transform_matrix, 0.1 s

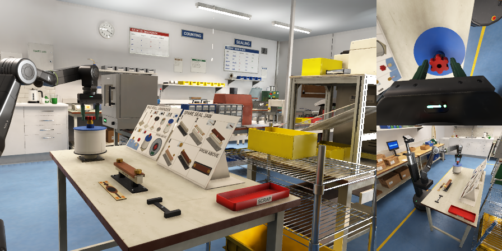R 555 340 211, 1 0 -100, -100 -3 -1, 56. Base. Camera 153 -1117 350, 56 82 -11, 83 -56 3
matrix: 0.031 -0.999 0.006 0.555 -1.000 -0.031 0.002 0.340 -0.002 -0.006 -1.000 0.211; gripper: 0.056
base: 0.000 0.000 0.000

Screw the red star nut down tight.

matrix: 0.030 -1.000 0.006 0.555 -1.000 -0.030 0.001 0.340 -0.001 -0.006 -1.000 0.211; gripper: 0.072
